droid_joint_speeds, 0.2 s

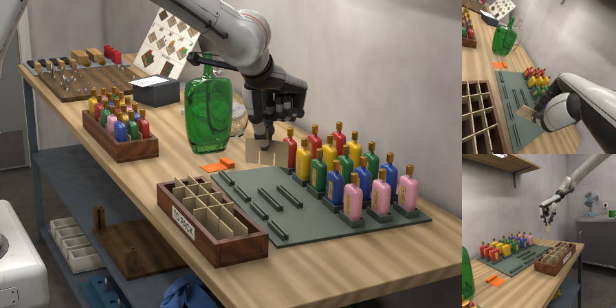R joints -2 22 103 45 33 -85, 706 134 216, 9 5 -99, 80 60 10, 0, tips 21 55 176, 24 74 178, 9 64 89, -14 60 80, -31 60 73. Torso joints 538. Base. Camera -34 -1171 742, 42 84 -35, 89 -45 0

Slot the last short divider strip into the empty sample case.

[0.17, 0.00, 0.08, 0.06, 0.67, -1.10, 1.00, 0.000, 0.000, 0.000, 0.000, 0.000, 0.000, 0.000, 0.000, 0.000, 0.000, 0.000, 0.000, 0.000, 0.000, 0.000, 0.000, 0.000, 0.000, 0.00]
